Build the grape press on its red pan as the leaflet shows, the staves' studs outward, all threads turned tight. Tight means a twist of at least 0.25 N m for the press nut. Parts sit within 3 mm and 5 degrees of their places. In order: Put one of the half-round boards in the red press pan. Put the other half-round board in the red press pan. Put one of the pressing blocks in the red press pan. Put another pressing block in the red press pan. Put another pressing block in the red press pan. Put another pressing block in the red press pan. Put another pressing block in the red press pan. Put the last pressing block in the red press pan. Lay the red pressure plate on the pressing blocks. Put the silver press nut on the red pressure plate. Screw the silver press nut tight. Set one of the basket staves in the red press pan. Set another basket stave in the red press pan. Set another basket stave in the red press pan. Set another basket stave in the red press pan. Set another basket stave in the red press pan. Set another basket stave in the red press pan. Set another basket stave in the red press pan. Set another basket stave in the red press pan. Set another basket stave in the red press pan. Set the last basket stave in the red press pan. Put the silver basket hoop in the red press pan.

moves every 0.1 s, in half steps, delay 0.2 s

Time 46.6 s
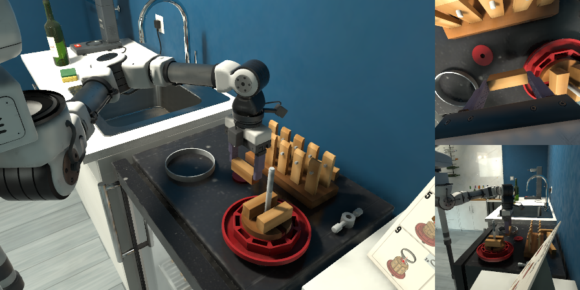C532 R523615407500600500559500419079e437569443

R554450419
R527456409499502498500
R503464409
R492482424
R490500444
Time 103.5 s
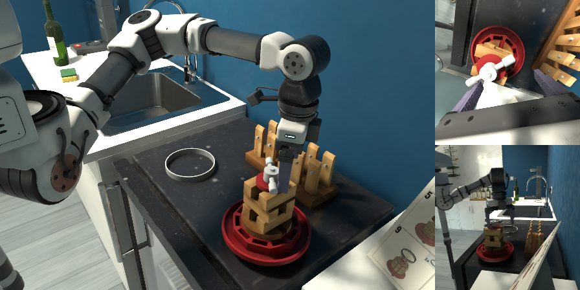C532 R539597378501600500535499594109e465543431

R436498570500474500500
R471500585500474500500
R507500589501472502500
R543500572501472502500
R566500542500472500500
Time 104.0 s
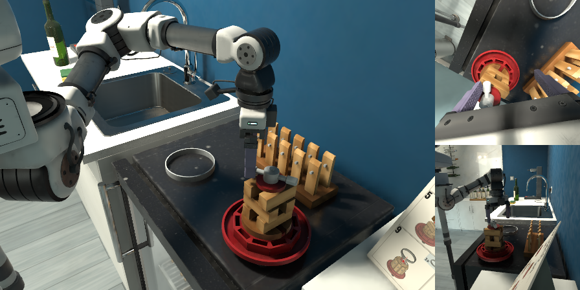C532 R522597392502600500510500599110e443543437

R573500495500472500500
R567500456500470500500e579500482
R541500426500474500500e572516487
R508500410500478500500e549510489
R472500417502486499500e518496491
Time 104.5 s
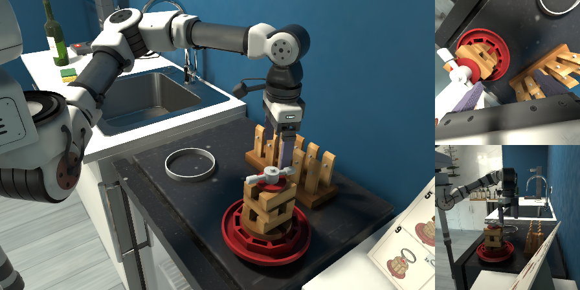C532 R537596394501600500484501599109e453543435

R448498432
R440500458
R449500478498500501465
R476500487
R506500487
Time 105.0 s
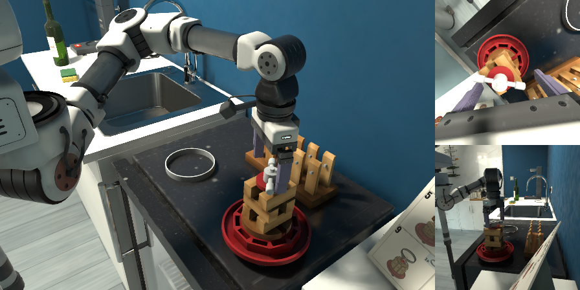C532 R529597377501600501476500597110e457542433

R522500485
R523502487
R514500493
R507500495
hold
